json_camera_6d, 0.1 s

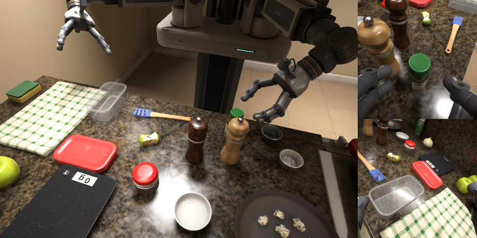R -304 -233 679, 31 91 -28, -76 6 -64, 126, tips 0 -75 146, 12 74 147, -12 74 147. L 207 -35 579, -75 57 34, -20 -68 70, 67, tips 0 43 146, 12 -41 147, -12 -41 147. Camera 493, 1 -72 -69
{"right": {"position": [-0.304, -0.233, 0.679], "rotation": [0.570, -0.410, -0.712, -0.763, 0.059, -0.644], "gripper": 0.126, "thumb": [0.000, -0.075, 0.146], "index": [0.012, 0.074, 0.147], "middle": [-0.012, 0.074, 0.147]}, "left": {"position": [0.207, -0.035, 0.579], "rotation": [-0.633, -0.456, -0.625, -0.203, -0.681, 0.703], "gripper": 0.067, "thumb": [0.000, 0.043, 0.146], "index": [0.012, -0.041, 0.147], "middle": [-0.012, -0.041, 0.147]}}

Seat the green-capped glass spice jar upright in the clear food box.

{"right": {"position": [-0.304, -0.233, 0.679], "rotation": [0.570, -0.410, -0.712, -0.763, 0.058, -0.644], "gripper": 0.126, "thumb": [0.000, -0.075, 0.146], "index": [0.012, 0.074, 0.147], "middle": [-0.012, 0.074, 0.147]}, "left": {"position": [0.186, -0.018, 0.589], "rotation": [-0.633, -0.457, -0.625, -0.204, -0.681, 0.704], "gripper": 0.059, "thumb": [0.000, 0.040, 0.146], "index": [0.012, -0.036, 0.147], "middle": [-0.012, -0.036, 0.147]}}
